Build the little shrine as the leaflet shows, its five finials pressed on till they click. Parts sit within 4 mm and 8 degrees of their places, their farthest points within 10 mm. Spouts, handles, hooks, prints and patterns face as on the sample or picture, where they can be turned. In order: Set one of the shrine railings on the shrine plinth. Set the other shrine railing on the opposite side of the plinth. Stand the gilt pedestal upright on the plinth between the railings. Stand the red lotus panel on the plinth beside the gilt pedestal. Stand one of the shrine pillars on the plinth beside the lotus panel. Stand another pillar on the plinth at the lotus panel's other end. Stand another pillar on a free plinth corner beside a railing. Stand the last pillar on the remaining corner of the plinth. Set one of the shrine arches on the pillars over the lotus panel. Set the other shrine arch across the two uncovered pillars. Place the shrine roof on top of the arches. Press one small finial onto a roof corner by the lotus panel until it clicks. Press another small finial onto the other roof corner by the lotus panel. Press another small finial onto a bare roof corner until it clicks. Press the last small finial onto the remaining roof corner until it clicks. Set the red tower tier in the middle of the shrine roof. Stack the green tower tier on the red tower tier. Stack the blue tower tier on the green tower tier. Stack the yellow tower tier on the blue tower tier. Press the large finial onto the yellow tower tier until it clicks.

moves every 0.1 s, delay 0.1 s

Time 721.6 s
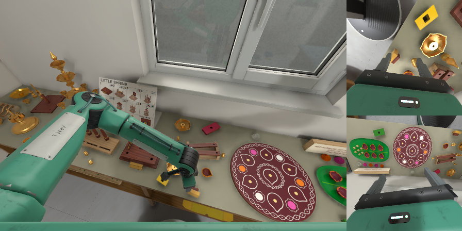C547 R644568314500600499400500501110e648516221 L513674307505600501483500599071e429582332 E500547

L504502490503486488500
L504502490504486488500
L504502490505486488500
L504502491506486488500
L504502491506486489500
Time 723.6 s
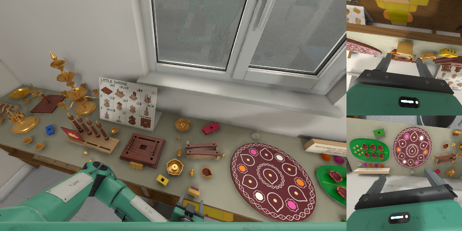C547 R644568314500600499400500501110e648516221 L519678291530558575407500537071e423635298 E500547

hold
L499499499500500500500
hold
L500504503
L502511508500501500500
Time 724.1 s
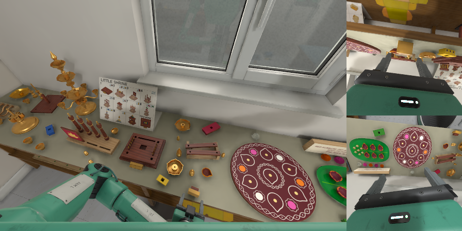C547 R644568314500600499400500501110e649516221 L520678291530557576407500536071e424637297 E500547

L504517513500502500500
L506521517500502500500e502496505
L505519516e504496505
L504513510
L501506504
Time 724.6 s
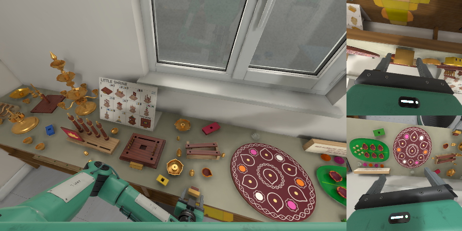C547 R644568314500600499400500501110e649516221 L522687298531557576407500538071e424636298 E500547

L500501501
L499500500
hold
L499499499500500500460
L499499499500500500460
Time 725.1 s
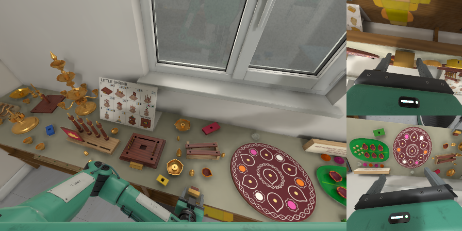C547 R644568314500600499400500501110e649516221 L523689299531557576407500538067e424636298 E500547

L499499499500500500460
L499499499500500500490
L499499499500500500490
L499499499500500500490
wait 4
L499496499
L499491499
L500485499
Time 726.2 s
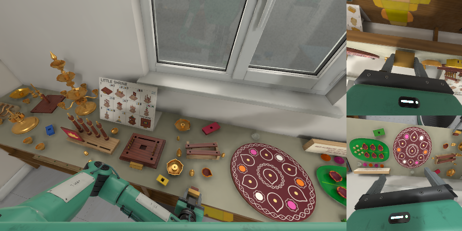C547 R644568314500600499400500501110e649516221 L523688299531558575407500538052e424635298 E500547

L500479500e501494507
L499469500e501491511
L498459501499500500500e499489512
L492455506496499502500e494486515
L486457513492499503500e488482517
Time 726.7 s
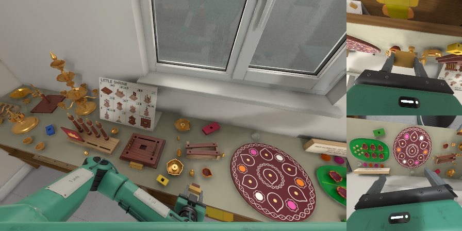C547 R644568314500600499400500501110e649516221 L523674299531559575408500538052e424632302 E500547

L480470519488499505500e478479516
L474485524485499506500e472478513
L472495525484498506500e469479510
L472500525484498506500e469480508
L472502525483499506500e471479507
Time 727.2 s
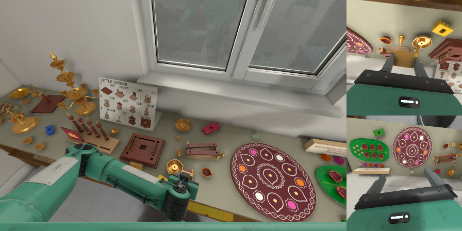C547 R644568314500600499400500501110e649516221 L512661310523577559407500536052e411621310 E500547

L471502525483499506500e473478506
L471501524483498506500
L471501524483498506500
L472501524483498506500
L472500524483499506500
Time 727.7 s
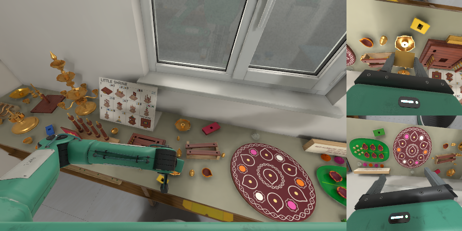C547 R644568314500600499400500501110e649516221 L497662324512594532406500534052e397610312 E500547

L472500523483499506500
L471500523483498506500
L471499523483498505500
L472499523483499505500e498486507
L472499523483499505500
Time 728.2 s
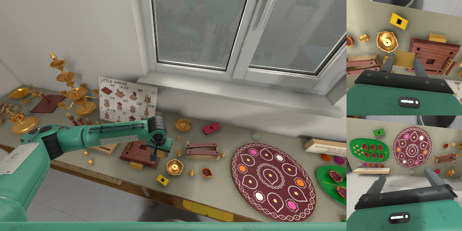C547 R644568314500600499400500501110e649516221 L482663338500600501405500531052e391602314 E500547

L472498524483498506500
L472498524483498506500
L472498523483499505500
L472499524483499505500
L473503524484499505500
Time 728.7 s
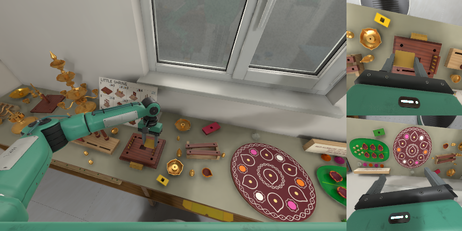C547 R644568314500600499400500501110e649516220 L467662351491594468404500529052e394597318 E500547

L475515521485499505500
L478527517487499504500
L486530510492500503500
L493527504
L497515500
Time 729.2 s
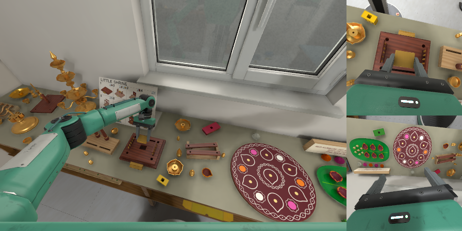C547 R644568314500600499400500501110e649516220 L456672362485582444404501527052e408599322 E500547

hold
L499500499500500500500
hold
hold
hold
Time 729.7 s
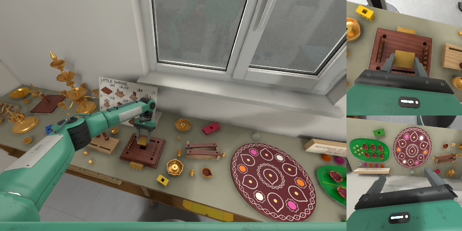C547 R644568314500600499400500501110e649516220 L455676363484582444404500528052e411601322 E500547

hold
L498501491501499499500
L496504484e486502494
L496507487e491501495
L498508494500500499500
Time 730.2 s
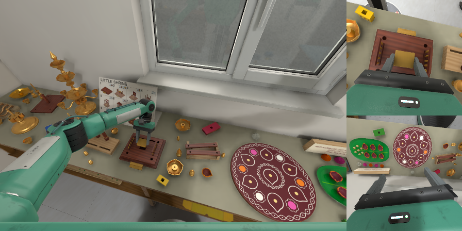C547 R644568314500600499400500501110e649516220 L455677359485582445404500527052e406602321 E500547

L500507498
L500505499
L499504499
L499504498
L499502499
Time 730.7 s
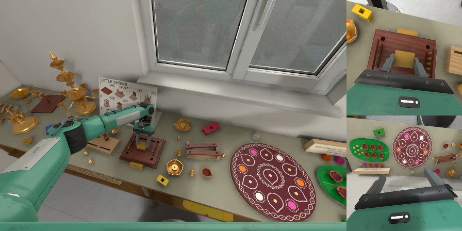C547 R644568314500600499400500501110e649516220 L455681358486582445404501527052e407603320 E500547

hold
hold
hold
L499502499
L499505499
L499507498
